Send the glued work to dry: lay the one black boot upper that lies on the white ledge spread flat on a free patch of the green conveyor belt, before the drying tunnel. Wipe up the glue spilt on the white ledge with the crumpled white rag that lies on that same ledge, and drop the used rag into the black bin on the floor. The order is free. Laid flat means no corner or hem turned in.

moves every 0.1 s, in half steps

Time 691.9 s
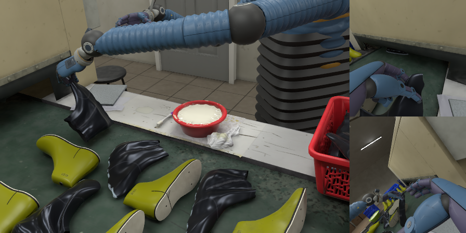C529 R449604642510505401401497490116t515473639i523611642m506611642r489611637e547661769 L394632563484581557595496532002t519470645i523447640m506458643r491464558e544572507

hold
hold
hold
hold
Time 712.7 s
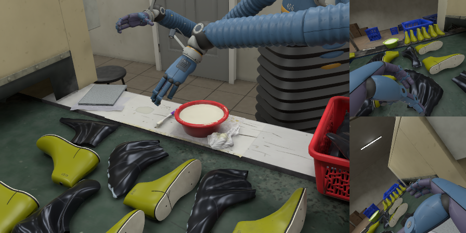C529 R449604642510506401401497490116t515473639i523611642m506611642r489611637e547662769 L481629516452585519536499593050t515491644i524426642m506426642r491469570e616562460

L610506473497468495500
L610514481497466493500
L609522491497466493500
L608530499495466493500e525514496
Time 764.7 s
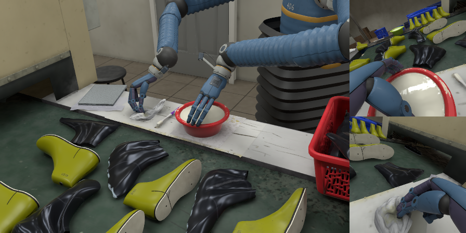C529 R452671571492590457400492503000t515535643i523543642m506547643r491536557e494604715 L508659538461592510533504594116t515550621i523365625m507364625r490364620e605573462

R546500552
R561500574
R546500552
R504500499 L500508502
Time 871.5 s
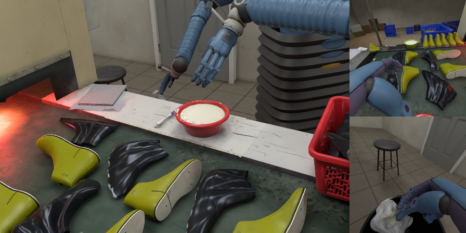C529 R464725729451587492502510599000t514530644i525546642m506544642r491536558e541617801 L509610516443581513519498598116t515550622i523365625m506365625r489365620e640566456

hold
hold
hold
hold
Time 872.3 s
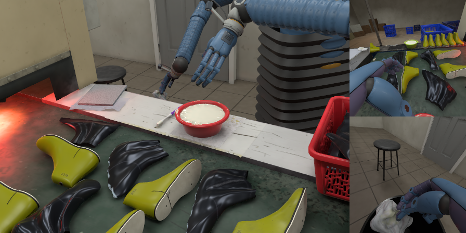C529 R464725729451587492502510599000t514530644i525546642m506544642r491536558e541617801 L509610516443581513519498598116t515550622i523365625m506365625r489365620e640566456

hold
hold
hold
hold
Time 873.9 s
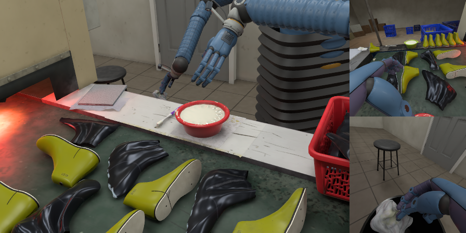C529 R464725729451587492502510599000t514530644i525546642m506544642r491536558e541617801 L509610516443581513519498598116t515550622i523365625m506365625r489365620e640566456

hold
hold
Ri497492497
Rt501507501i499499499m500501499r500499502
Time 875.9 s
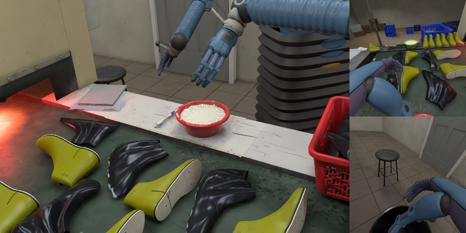C529 R464694729450587492502510599070t515499643i524584642m507584642r491531571e545603809 L509610516442581513519498598116t515550622i523365625m506365625r489365620e640566456

R500438500
R500462500
hold
hold
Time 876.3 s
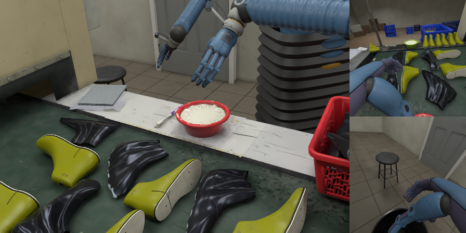C529 R464683729451587492502510599070t515499643i524584642m507584642r491531571e546600811 L509610516442581513519498598116t515550622i523365625m506365625r489365620e640566456

hold
hold
hold
hold
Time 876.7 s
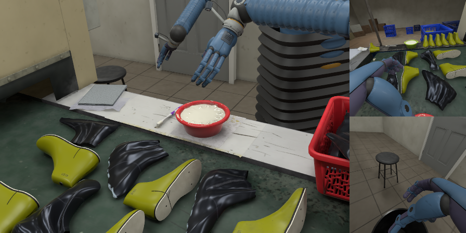C529 R464683729451587492502510599070t515499643i524584642m507584642r491531571e546600811 L509610516443581513519498598116t515550622i523365625m506365625r489365620e640566456

R502496500
hold
hold
hold
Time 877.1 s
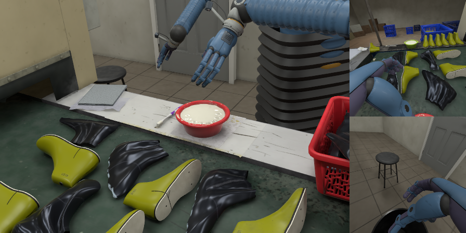C529 R464683729451587492502510599070t515499643i524584642m507584642r491531571e546600811 L509610516443581513519498598116t515550622i523365625m506365625r489365620e640566456

hold
hold
hold
hold
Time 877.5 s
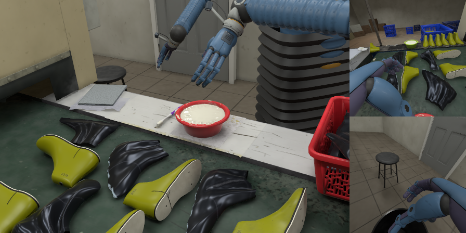C529 R464683729451587492502510599070t515499643i524584642m507584642r491531571e546600811 L509610516443581513519498598116t515550622i523365625m506365625r489365620e640566456

hold
hold
hold
hold
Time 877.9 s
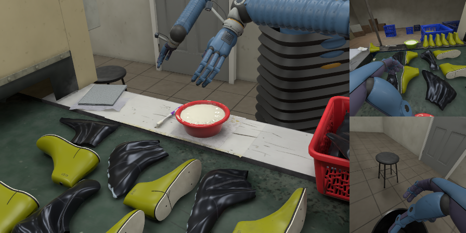C529 R464683729451587492502510599070t515499643i524584642m507584642r491531571e546600811 L509610516443581513519498598116t515550622i523365625m506365625r489365620e640566456

hold
hold
hold
hold
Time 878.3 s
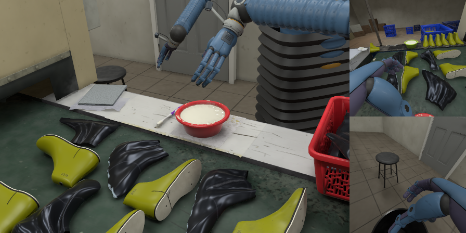C529 R464683729451587492502510599070t515499643i524584642m507584642r491531571e546600811 L509610516443581513519498598116t515550622i523365625m506365625r489365620e640566456

hold
hold
hold
hold
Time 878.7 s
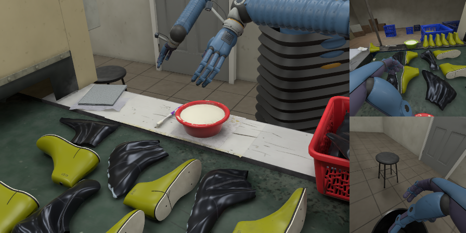C529 R464683729451587492502510599070t515499643i524584642m507584642r491531571e546600811 L509610516443581513519498598116t515550622i523365625m506365625r489365620e640566456

hold
hold
hold
hold
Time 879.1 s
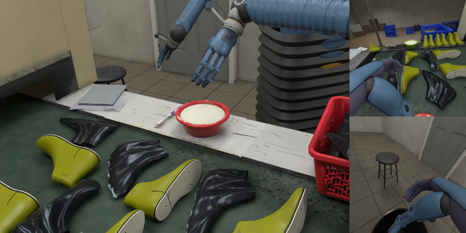C529 R464683729451587492502510599070t515499643i524584642m507584642r491531571e546600811 L509610516443581513519498598116t515550622i523365625m506365625r489365620e640566456

hold
hold
hold
hold
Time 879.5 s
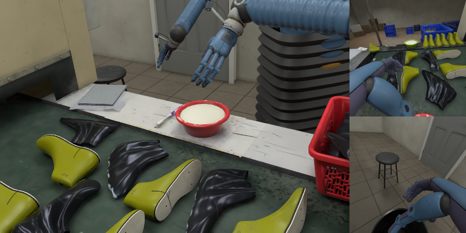C529 R464683729451587492502510599070t515499643i524584642m507584642r491531571e546600811 L509610516443581513519498598116t515550622i523365625m506365625r489365620e640566456

hold
hold
hold
hold
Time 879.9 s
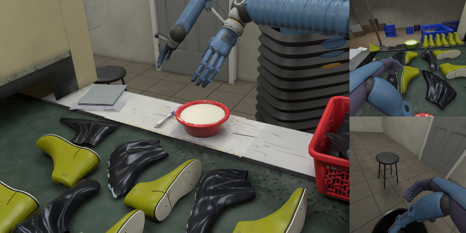C529 R464683729451587492502510599070t515499643i524584642m507584642r491531571e546600811 L509610516443581513519498598116t515550622i523365625m506365625r489365620e640566456

hold
hold
hold
hold
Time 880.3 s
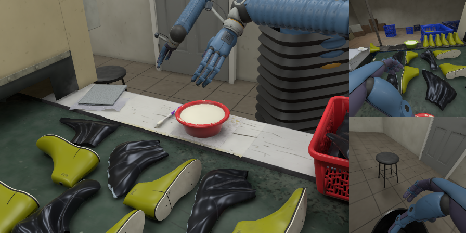C529 R464683729451587492502510599070t515499643i524584642m507584642r491531571e546600811 L509610516443581513519498598116t515550622i523365625m506365625r489365620e640566456

hold
hold
hold
hold
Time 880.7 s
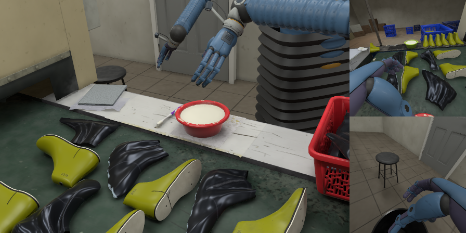C529 R464683729451587492502510599070t515499643i524584642m507584642r491531571e546600811 L509610516443581513519498598116t515550622i523365625m506365625r489365620e640566456

hold
hold
hold
hold
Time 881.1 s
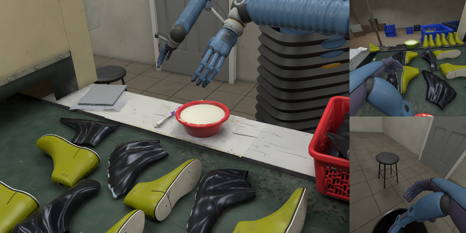C529 R464683729451587492502510599070t515499643i524584642m507584642r491531571e546600811 L509610516443581513519498598116t515550622i523365625m506365625r489365620e640566456

hold
hold
hold
hold
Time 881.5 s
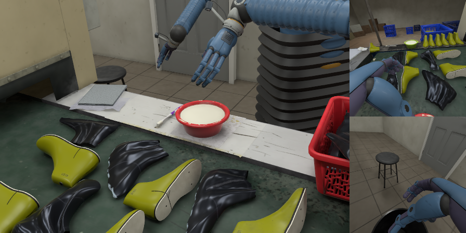C529 R464683729451587492502510599070t515499643i524584642m507584642r491531571e546600811 L509610516443581513519498598116t515550622i523365625m506365625r489365620e640566456

hold
hold
hold
hold
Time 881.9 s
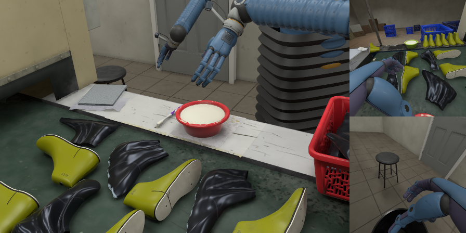C529 R464683729451587492502510599070t515499643i524584642m507584642r491531571e546600811 L509610516443581513519498598116t515550622i523365625m506365625r489365620e640566456

hold
hold
hold
hold
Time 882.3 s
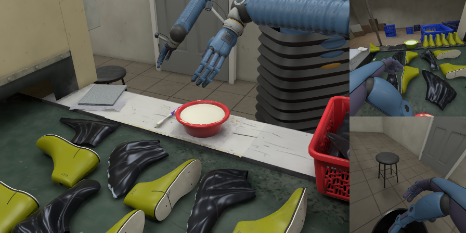C529 R464683729451587492502510599070t515499643i524584642m507584642r491531571e546600811 L509610516443581513519498598116t515550622i523365625m506365625r489365620e640566456

hold
hold
hold
hold
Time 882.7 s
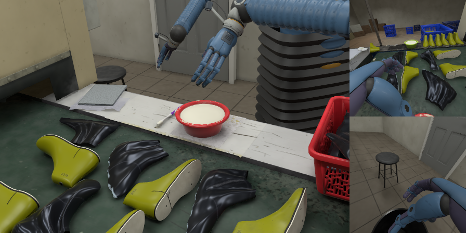C529 R464683729451587492502510599070t515499643i524584642m507584642r491531571e546600811 L509610516443581513519498598116t515550622i523365625m506365625r489365620e640566456

hold
hold
hold
hold
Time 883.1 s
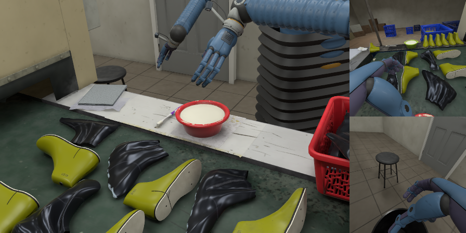C529 R464683729451587492502510599070t515499643i524584642m507584642r491531571e546600811 L509610516443581513519498598116t515550622i523365625m506365625r489365620e640566456

hold
hold
hold
hold
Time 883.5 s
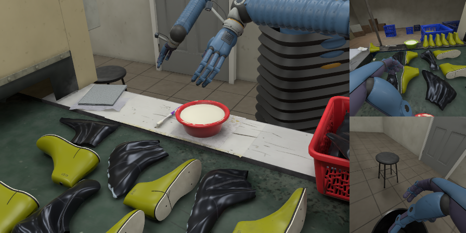C529 R464683729451587492502510599070t515499643i524584642m507584642r491531571e546600811 L509610516443581513519498598116t515550622i523365625m506365625r489365620e640566456

R499486478500496500500t500503501i500497500m500497500
R499472453500492500500t500505501i500494500m500495500
R497458427500486500500i500495500m500495500e460500469
R496450410500482498500t500504501i500495500m500495500
